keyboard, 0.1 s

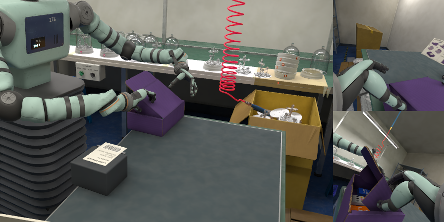R -58 481 1187, 31 72 62, 70 -62 36, 40, tips 13 13 104, 18 66 106, 4 65 105. L 78 477 1347, -42 51 -75, -90 -10 43, 81, tips 13 10 103, 18 -88 105, 3 -89 106. Base. Camera 1416, 2 39 92, 100 -4 0

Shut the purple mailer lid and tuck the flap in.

R> x2 L> a2 r1 s9 i2 j3
